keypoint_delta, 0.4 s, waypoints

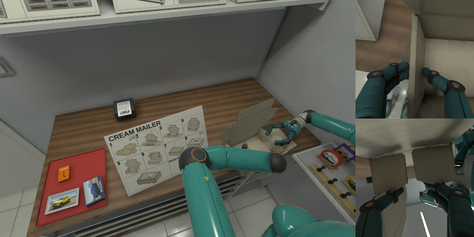R 496 686 465, -88 24 -41, 40 -11 -91, 46, tips 0 -31 145, 12 30 146, -12 34 147. L 299 727 348, -18 89 43, 90 -2 43, 26, tips 0 23 144, 12 -20 145, -12 -20 145. Base. Camera 1605, 1 76 65, 100 -1 0

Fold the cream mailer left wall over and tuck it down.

R500507498498502505502500496t500497501i500503500m500500500 L501519483480486515513486531t500492498i500504499m500505499 B500500500
